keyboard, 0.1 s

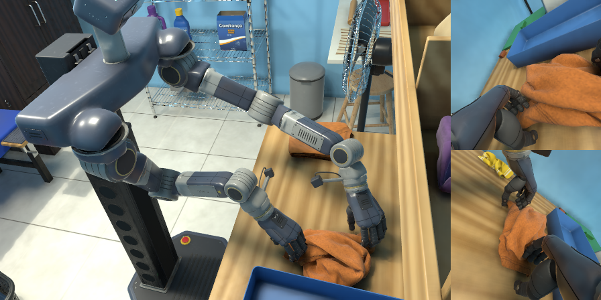R 60 894 611, 0 100 0, 86 0 -51, 45, tips 15 17 125, 21 77 126, 4 77 125, -12 77 122, -27 79 109. L 256 894 627, 0 100 0, -30 0 95, 45, tips 15 -17 125, 21 -77 126, 4 -77 125, -12 -77 122, -27 -79 109. Base. Camera 922, -8 65 76, 99 12 0

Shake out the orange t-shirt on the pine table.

R> f1 x1 L> f1
